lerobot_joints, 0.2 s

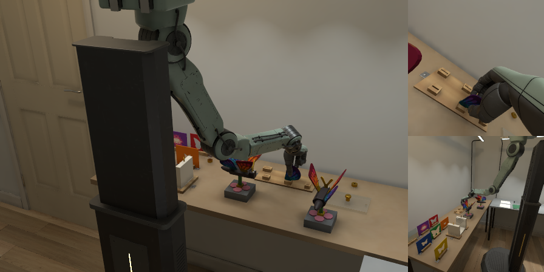R joints 27 20 63 25 -48 -37, 674 -205 79, 7 3 -100, 100 0 7, 20, tips 19 36 148, 30 76 150, 8 76 150, -14 48 79. Torso joints 830. Base. Camera -949 -669 1015, 80 43 -42, 46 -89 -4
{"j1.pos": 26.9, "j2.pos": 20.2, "j3.pos": 62.9, "j4.pos": 25.1, "j5.pos": -48.5, "j6.pos": -37.2, "grip.pos": 17, "thumb_x.pos": 19.3, "thumb_y.pos": 36.5, "thumb_z.pos": 148.1, "index_x.pos": 30.5, "index_y.pos": 75.8, "index_z.pos": 149.7, "middle_x.pos": 8.5, "middle_y.pos": 75.7, "middle_z.pos": 149.6, "ring_x.pos": -13.5, "ring_y.pos": 48.3, "ring_z.pos": 79.2, "t1.pos": 830.2, "forward.pos": 0.0, "left.pos": 0.0, "turn_left.pos": 0.0}

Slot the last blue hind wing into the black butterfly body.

{"j1.pos": 26.9, "j2.pos": 20.2, "j3.pos": 63.0, "j4.pos": 25.1, "j5.pos": -48.5, "j6.pos": -37.1, "grip.pos": 14, "thumb_x.pos": 19.3, "thumb_y.pos": 39.5, "thumb_z.pos": 148.1, "index_x.pos": 30.5, "index_y.pos": 71.8, "index_z.pos": 149.7, "middle_x.pos": 8.4, "middle_y.pos": 70.7, "middle_z.pos": 149.6, "ring_x.pos": -13.5, "ring_y.pos": 48.9, "ring_z.pos": 79.0, "t1.pos": 830.2, "forward.pos": 0.0, "left.pos": 0.0, "turn_left.pos": 0.0}
